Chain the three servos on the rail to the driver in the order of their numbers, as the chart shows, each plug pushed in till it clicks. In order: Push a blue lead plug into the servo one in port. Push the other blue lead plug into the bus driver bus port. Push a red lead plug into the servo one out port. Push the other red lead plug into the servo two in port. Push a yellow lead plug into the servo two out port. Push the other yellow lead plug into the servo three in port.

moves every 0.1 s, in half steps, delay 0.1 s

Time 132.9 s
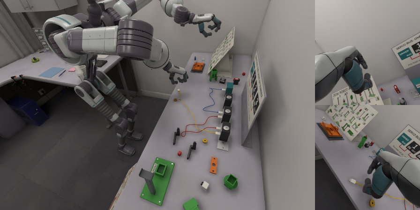C542 R524660477504600499600496506008t524538633i527578635m509554593e478544379 L587590513556582486421557520008t524462633i526422635m508446593e494531630

R500570504e512552511
R500558500e504550500
R502540499e503534501
R499522498e501520502
hold
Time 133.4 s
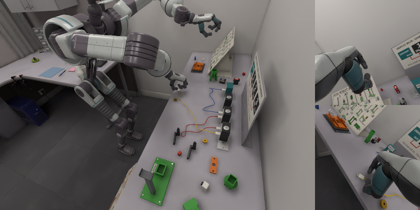C542 R523675478502600500599499510008t524538633i527578635m509554593e481555381 L587590513556582486421557520008t524462633i526422635m508446593e494532631

hold
hold
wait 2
R502504499
R503508498502498499500
R505510497
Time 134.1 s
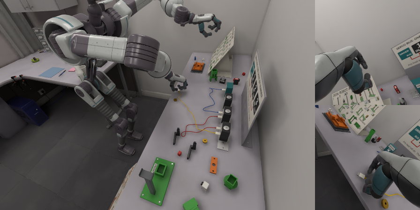C542 R523676478502600500599498510008t524538633i527578635m509554593e481556381 L587590513556582486421557520008t524462633i526422635m508446593e494531631

R505510497
R503510498
R502512499500498500500
R500512500
R500512500e495524492
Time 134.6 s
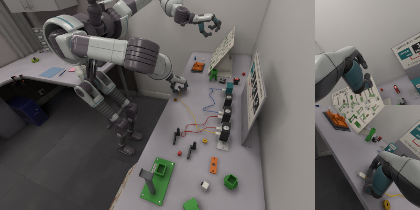C542 R524679478502600500599498511008t524538633i527578635m509554593e480558381 L587590513556582486421557520008t524462633i526422635m508446593e494531631

R500512500e490532485
R502512499e490538488
R502512499
R498500501e503494505 L500502500
hold
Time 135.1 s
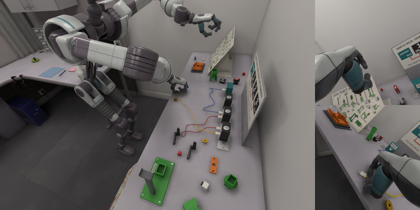C542 R524681478502600501599498512008t524538633i527578635m509554593e478564378 L587590513556582486421557520008t524462633i526422635m508446593e494532631

Ri499500501
hold
hold
hold
Rt500503500i500497500
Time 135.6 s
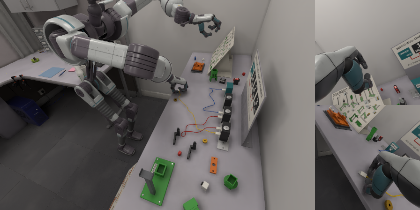C542 R524680478502600501599498512008t524538633i526578635m509554593e479562379 L587590513556582486421557520008t524462633i526422635m508446593e494532631

Rt500505500i501495500
hold
Rt500504500i501495500
Ri500495500
Rt500502500
